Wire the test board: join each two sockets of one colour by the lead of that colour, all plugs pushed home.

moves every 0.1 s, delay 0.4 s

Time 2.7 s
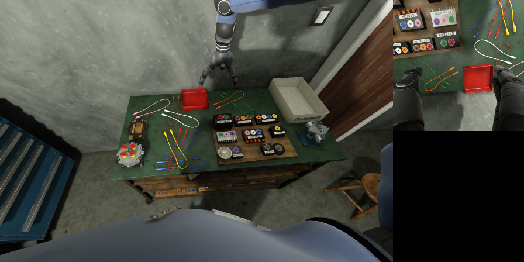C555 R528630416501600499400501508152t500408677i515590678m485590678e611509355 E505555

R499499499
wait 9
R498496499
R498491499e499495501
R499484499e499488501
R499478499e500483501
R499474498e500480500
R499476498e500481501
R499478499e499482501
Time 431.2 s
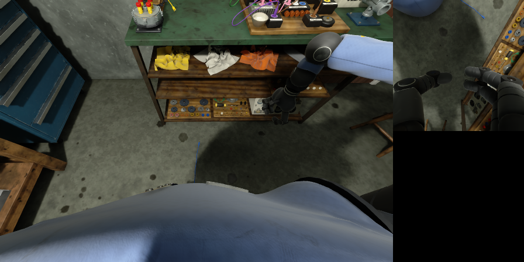C562 R595665358500600500466500594022t500476659i515521660m485521660e684562300 E500562

R499520499e501522498
R499519499e501522498
R499519499e501522498
R499521499e501523498
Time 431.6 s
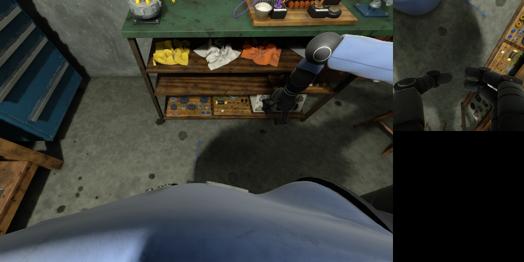C562 R596665358500600500466500594022t500476659i515521660m485521660e684562300 E500562

R500520500e501522498
R500520500e501522498
R499520499e501523498
R499520499e501523498
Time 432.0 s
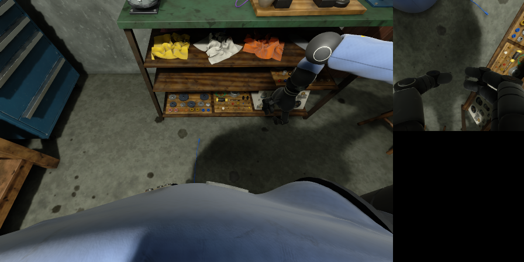C562 R595665358500600500466500594022t500476659i515521660m485521660e684561300 E500562

R500520500e501522498
R500520500e501522498
R499520499e501522498
R499519499e501521498
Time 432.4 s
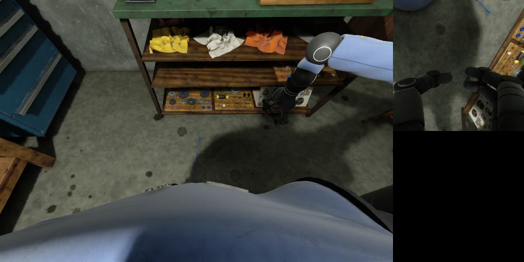C562 R596665358500600500466500594022t500476659i515521660m485521660e684562300 E500562

R499517500e501520498
R500515500e501518499
R500517500e501519499
R499520499e501522498
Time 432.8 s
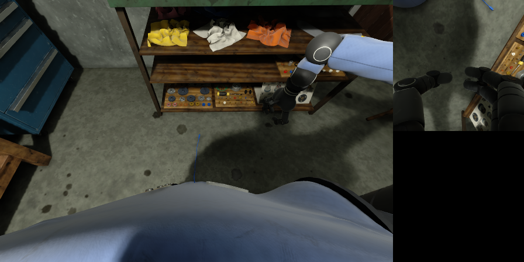C562 R596665358500600500466500594022t500476659i515521660m485521660e684563300 E500562

R499518499e501520498
R500517500e501518498
R500515500e501518498
R499516499e501518499
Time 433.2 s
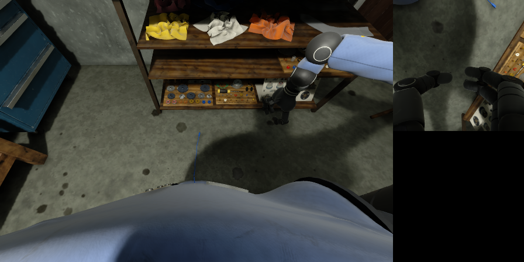C562 R596665358500600500466500594022t500476659i515521660m485521660e684563300 E500562

R499518499e501520499
R500520500e501523498
R500519500e501522498
R499517500e501520499
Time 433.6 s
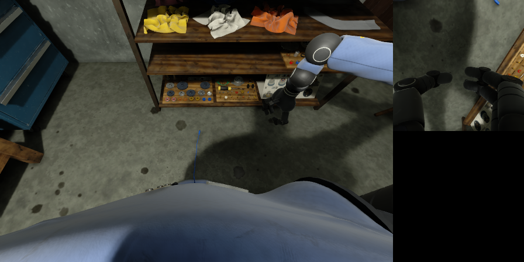C562 R596666358500600500466500594022t500476659i515521660m485521660e684563300 E500562

R499515499e501520499
R500511499e501517498
R500508500e501512498
R500505500e501507498
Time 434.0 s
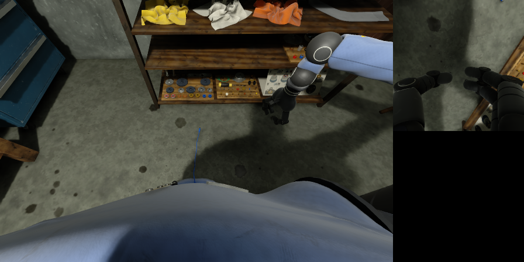C562 R596665358500600500466500594022t500476659i515521660m485521660e684562300 E500562

hold
hold
R499499500
hold
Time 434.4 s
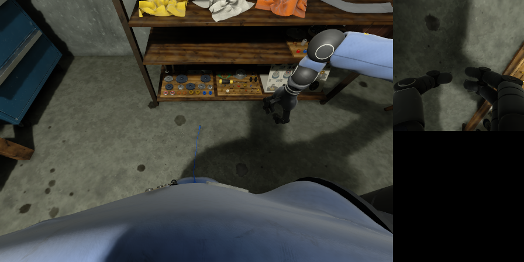C562 R596663358500600500466500594022t500476659i515521660m485521660e684561300 E500562

hold
R487506503500497500500e494497513
R473515506500494500500e486492529
R461522510500490500500e474487546
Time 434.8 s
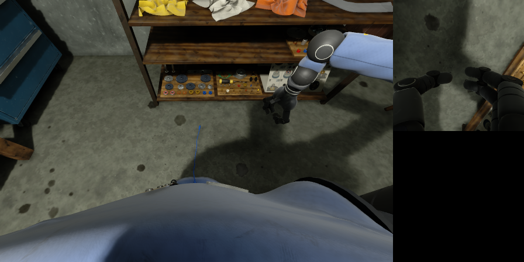C562 R596663358500600500466500594022t500476659i515521660m485521660e684561300 E500562

R453526513501486500500e465482556
R450528514501483500500e460494556
R449528513501481500500e459511550
R448529513501480501500e459520544
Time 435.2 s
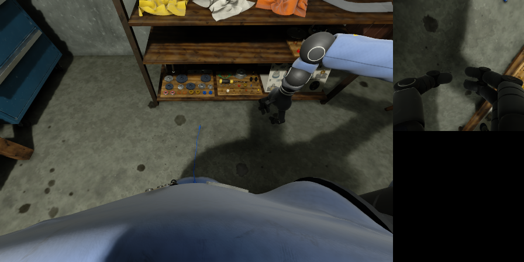C562 R590667360500600500461500592022t500476659i515521660m485521660e681559307 E500562

R449529513500479501500e457522541
R449529513500478500500e456521539
R449529514501477500500e452521537
R449528514501478501500e453521532
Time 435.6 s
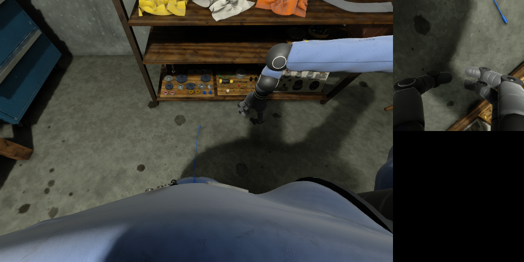C562 R569680366501600500440501580022t500476659i515521660m485521660e663557332 E500562

R448529513501479501500e452522529
R449529513501481501500e451522526
R449529514501482500500e449522524
R452527513501485500500e452523519
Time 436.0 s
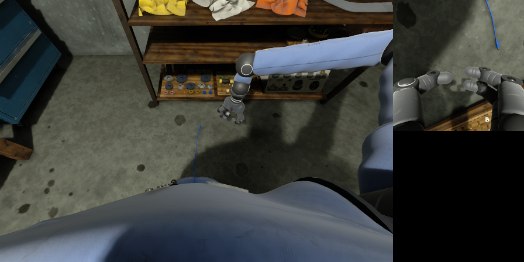C562 R546693372501600499417501555022t500476659i515521660m485521660e642565351 E500562

R455525512501489501500e456520515
R464520510501494501500
R474514507501497500500
R486506504
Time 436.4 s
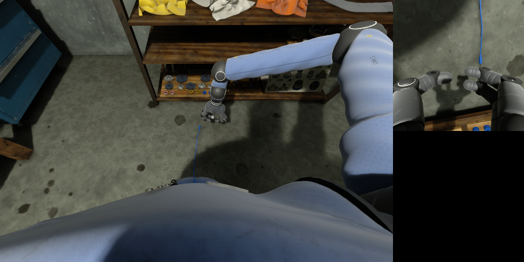C562 R523707378501600499404501527022t500476659i515521660m485521660e619574363 E500562

hold
R500499500501501501500
hold
hold
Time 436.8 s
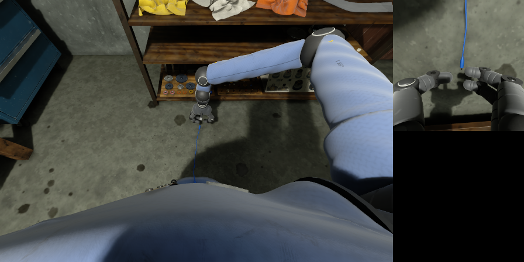C562 R508716381501600499401501516022t500476659i515521660m485521660e602581369 E500562

hold
hold
hold
R501498500
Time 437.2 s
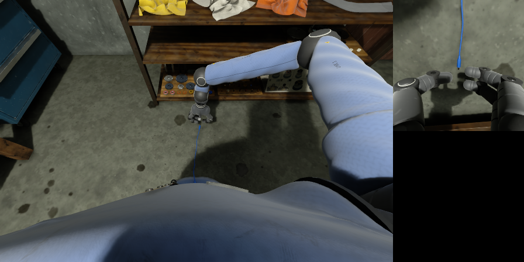C562 R506717382500600500401500516022t500476659i515521660m485521660e602582369 E500562

R502498500
R502499500
hold
R500499500
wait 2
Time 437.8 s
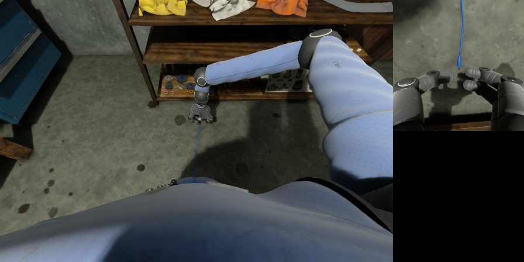C562 R506717382500600500401500516022t500476659i515521660m485521660e602582369 E500562

R498508493
R496519487
R496527485e493520497
R497529487e492519497
R499526492
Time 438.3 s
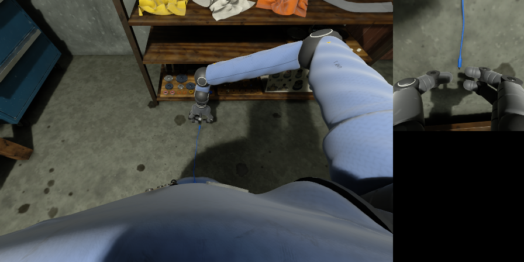C562 R506717382500600500401500516022t500476659i515521660m485521660e602582369 E500562

R500520498
R500514499
R500509500
R500503500
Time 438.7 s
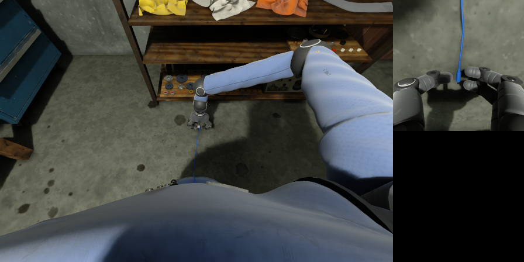C562 R505730376500600500401500516022t500476659i515521660m485521660e599589368 E500562

hold
Rt500501500
hold
Ri500501500
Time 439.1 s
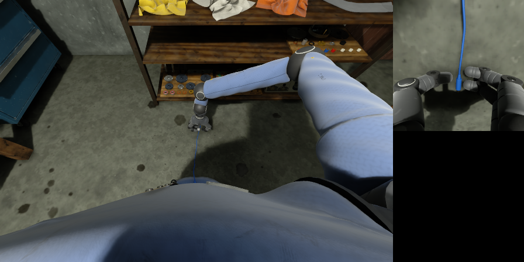C562 R504736376500600500401500516022t500476659i515521660m485521660e598594366 E500562

Rm500501500
R500500500
R500502500
R500503500
R500503500
hold
Ri500500501
Rt500501501
hold
Rm500501501
Rt500501502i500500502
hold
R499501500m500500502
R498499500t500504501i500497501m500496501
R498501500t500504498i500497499m500497499
R499504500t500509495i500493496m500493496
Rt500512493i500490495m500490495
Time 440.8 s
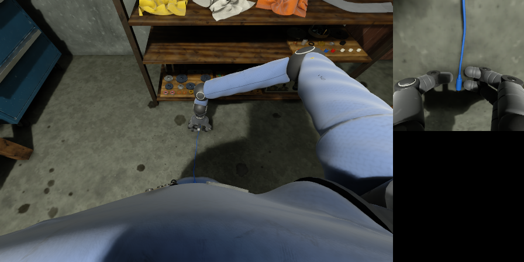C562 R505736376500600500401500516022t500477659i515522660m485522660e598594366 E500562

hold
R501501499t500506498i500493498m500494498
Rt500505498i500495499m500494499
Rt500506498i500495499m500493499
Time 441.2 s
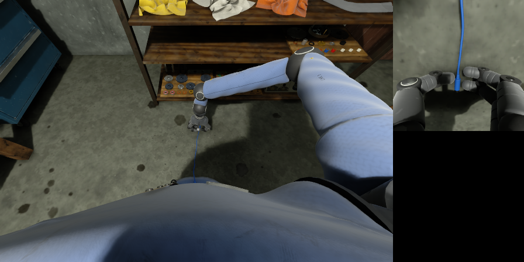C562 R504736376500600500401500516012t500483656i515517658m485517658e598595366 E500562

Rt500507498i500495499
Rt500507497i500494498m500492498
Rt500508497m500491498
Ri500494498
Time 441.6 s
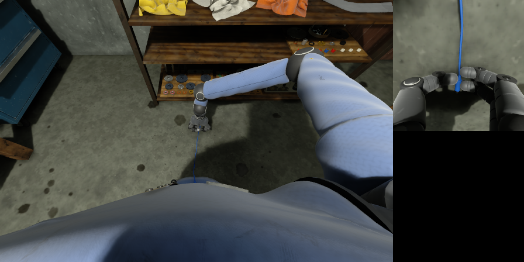C562 R504736376500600500401500516003t500488655i515511657m485514657e598595366 E500562

Rt500508496i500494498
Rm500490497
hold
hold
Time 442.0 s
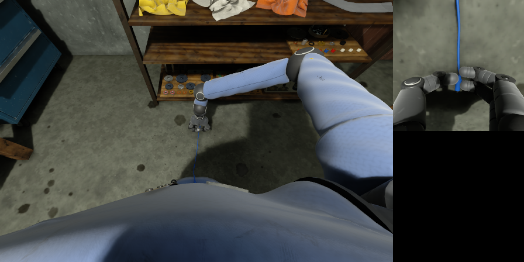C562 R504736376500600500401500516001t500488656i515510657m485514658e598595366 E500562

hold
R502500500
R502497501
R502494501
R501489500t500508496
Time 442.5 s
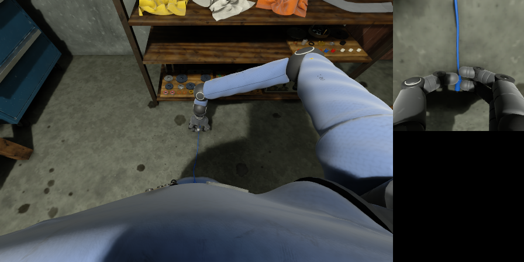C562 R504736376500600501401500516001t500488656i515509658m485514658e598595366 E500562

R500478499t500505498i500497499m500494498e501486504
R498467498t500504499i500499500m500495499
R495456493500499500500t500505498i500498499m500494498
R492450485499498499500
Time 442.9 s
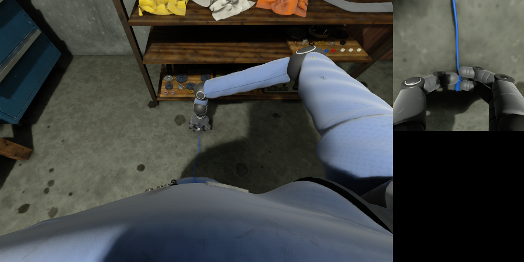C562 R505735376500600500401500516000t500488657i515509658m485513659e599594366 E500562

R487448479499498499500t500506497i500496498m500492497e496474508
R484450473500498500500t500508496i500495498m500492496e492472509
R483454469499497500500t500509495i500494497m500491496
R481455467499497499500t500510494i500493496m500490495
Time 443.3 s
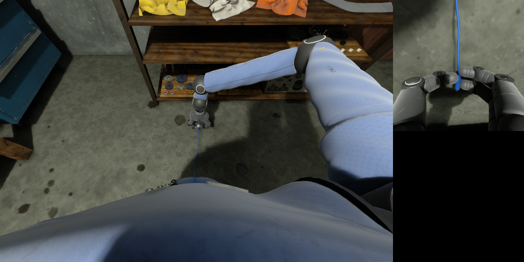C562 R503719374500600501401499515001t500488658i515510659m485513660e601586368 E500562

R481457467499497499500t500511493i500492496m500488494
R480457465499497499500
R480456465499497499500e474477509
R480457467499496500500e473474508
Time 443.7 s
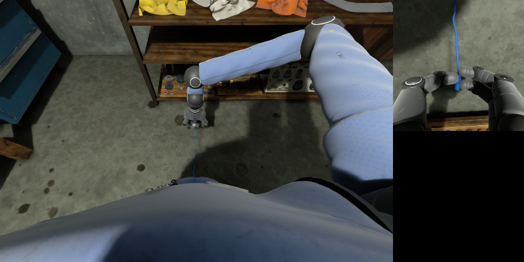C562 R497698362499600501401499511000t500488658i515509659m485513660e599574372 E500562

R481454468499496500500e474473507
R482452471499496499500e474470507
R483450474499496499500e474467506
R485448478499496499500
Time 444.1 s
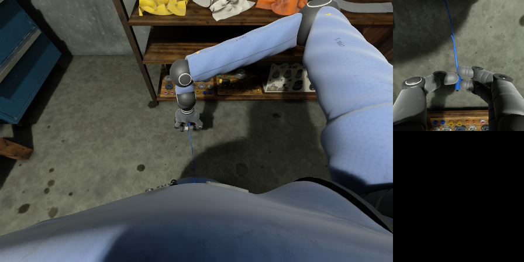C562 R489679347500600501400500507000t500488658i515508659m485513660e589565375 E500562

R486445484499497500500
R488447487499497500500e490462499
R489444491499497500500e492455496
R490443494499497499500
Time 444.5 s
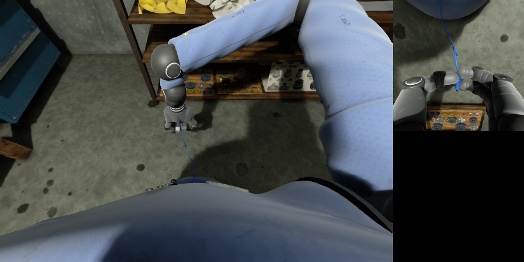C562 R482657335500600501400500501000t500488658i515508659m485513660e577550378 E500562

R490443495499497499500
R490441496499497500500
R491443496499497500500
R491443496499497500500e501456487
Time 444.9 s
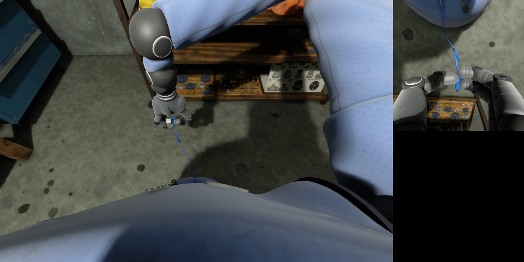C562 R477633330500600501400500496000t500488658i515508659m485513660e571531378 E500562

R491446496e501455485
R491449496500499500500e502458485
R493461497e503461484
R495471498e505462482
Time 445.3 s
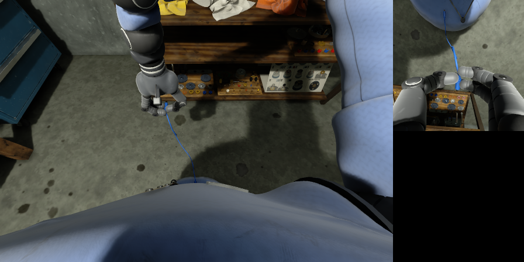C562 R474611328500600501400500492000t500488658i515508659m485513660e570513374 E500562

R498485499e504478489
Rt500510494i500494497m500489495e503494497
R499499500t500507496i500497498m500492496
Rt500505497i500498499m500493497
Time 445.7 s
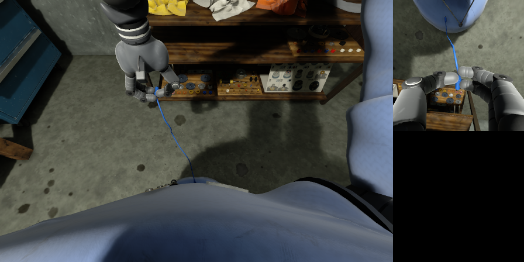C562 R471589327500600501400500490000t500488658i515508659m485513660e571493367 E500562

hold
hold
R499500499
hold
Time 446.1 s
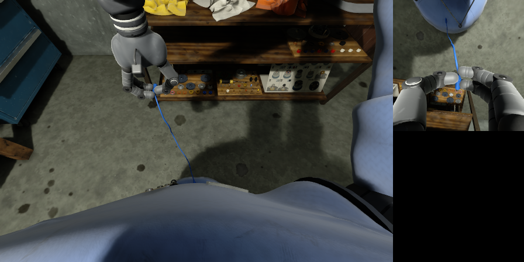C562 R470587327500600500400500490000t500488658i515508659m485513660e571487364 E500562

hold
R499499500
hold
R499499499
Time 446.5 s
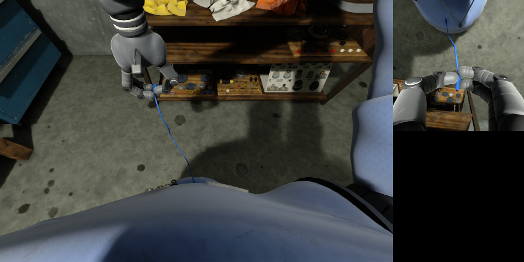C562 R470587327500600500400500490000t500488659i515508660m485513661e571487364 E500562

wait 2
R499496500
R499493500e501495500
R500489499e501491501
R500487499e501488501
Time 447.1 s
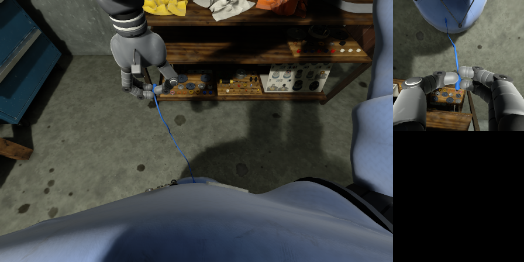C562 R470587327500600500400500490000t500488659i515508660m485513661e571487364 E500562

R499484499e501486501
R499481499e501483501
R499478499e501480500
R500475500e502479499
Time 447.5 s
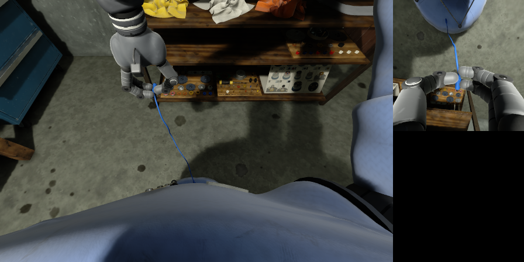C562 R470586327500600500400500490000t500488659i515508660m485513661e571486364 E500562

R500474500e502479499
R499475499e502479500
R499478499e501480501
R500478499e501480501
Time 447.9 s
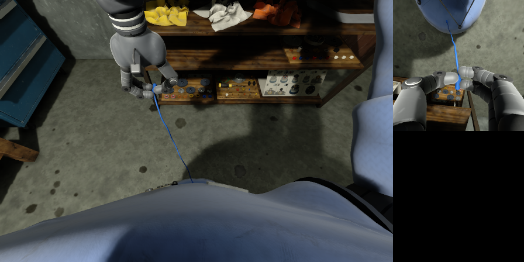C562 R470586327500600501400500490000t500488659i515508660m485513661e571487364 E500562

R500477499e501479500
R499477499e501480500
R499479499e501482501
R499479499e501482501
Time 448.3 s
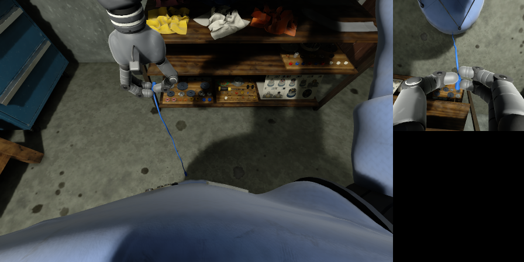C562 R470585327500600500400500490000t500488659i515508660m485513661e571487363 E500562

R499480499e501482501
R499479500e501481500
R500479500e502481501
R500478499e502481501
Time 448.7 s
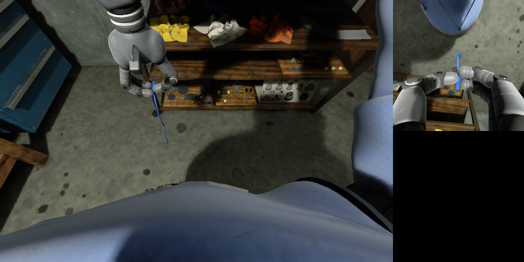C562 R470585326500600500400500490000t500488659i515508660m485513661e571487363 E500562

R499477499e501480500
R499478499e501480500
R499479499e501481501
R499478499e501481501
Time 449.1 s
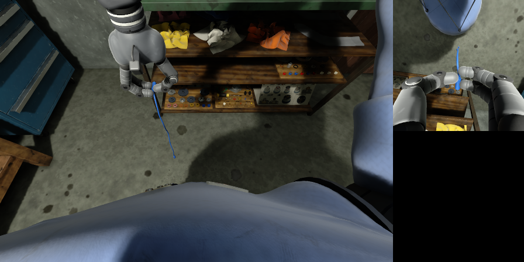C562 R470585327500600500400500490000t500488659i515508660m485513661e571487363 E500562

R499479499e502481501
R500478499e502481500
R500478499e502481500
R499479499e501481501
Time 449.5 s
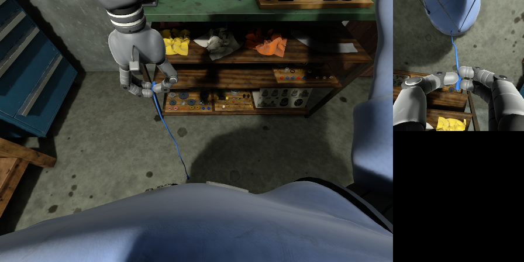C562 R470585326500600501400500490000t500488659i515508660m485513661e571486363 E500562

R499479499e501481501
R499478499e501480500
R499479499e502481501
R499477499e502480500
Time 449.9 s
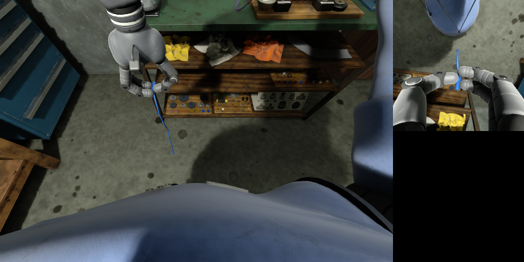C562 R470584326500600501400500490000t500488659i515508660m485513661e571485363 E500562

R499479499e502481501
R499478499e502481501
R499479499e501481501
R499478499e502480501
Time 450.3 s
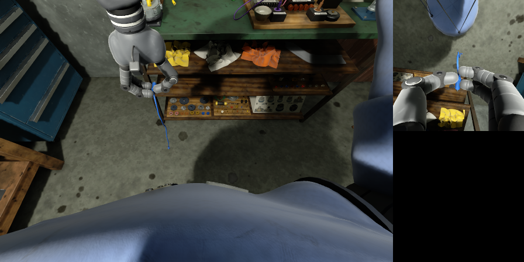C562 R470585326500600500400500490000t500488659i515508660m485513661e571487363 E500562

R499477499e502480500
R499479499e502482500
R499480499e502483501
R499480499e502482501
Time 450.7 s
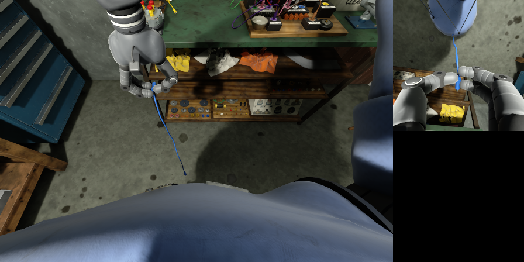C562 R470585326500600500400500490000t500488659i515508660m485513661e571487363 E500562

R499479499e502481500
R499479499e502482501
R499481499e501483502
R499484499e501484503
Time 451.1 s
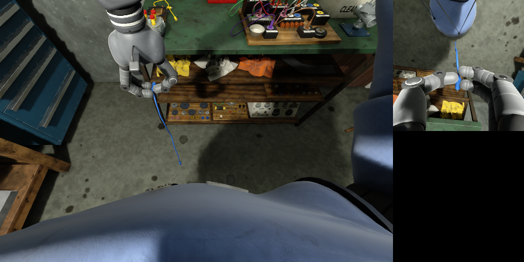C562 R470585326500600500400500490000t500488659i515508660m485513661e571486363 E500562

R499487499e501487502
R499490499e502492501
R499493499e502496500
R499495499
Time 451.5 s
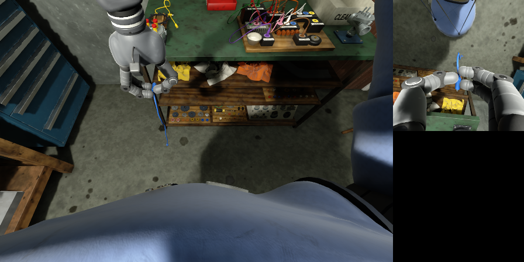C562 R470586326500600500400500490000t500488659i515508660m485513661e571487363 E500562

hold
hold
hold
hold
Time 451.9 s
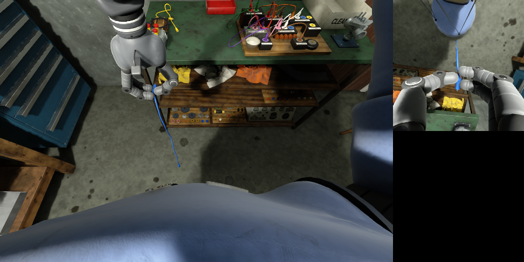C562 R470587326500600500400500490000t500488659i515508660m485513661e571487364 E500562

hold
hold
hold
hold
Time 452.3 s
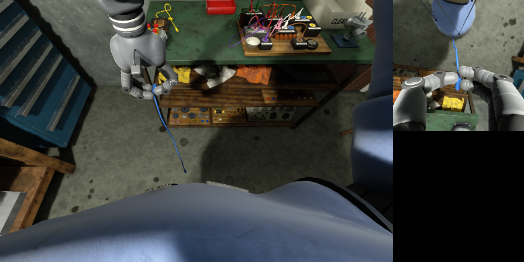C562 R470587326500600500400500490000t500488659i515508660m485513661e571487364 E500562

hold
hold
hold
hold
